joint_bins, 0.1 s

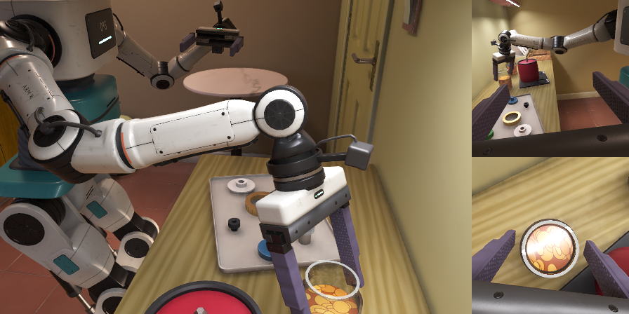R joints 58 52 -31 59 -138 88 37, 582 -607 93, 26 -27 -93, -72 -69 0, 106. L joints 33 34 -10 104 126 -85 131, 395 87 300, -19 -98 -7, -98 19 6, 128. Torso joints 313. Camera 451 -967 481, 2 90 -44, 100 -2 -1

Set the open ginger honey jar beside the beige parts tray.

128 128 128 128 128 128 128 131 128 128 128 128 128 128 128 255 128
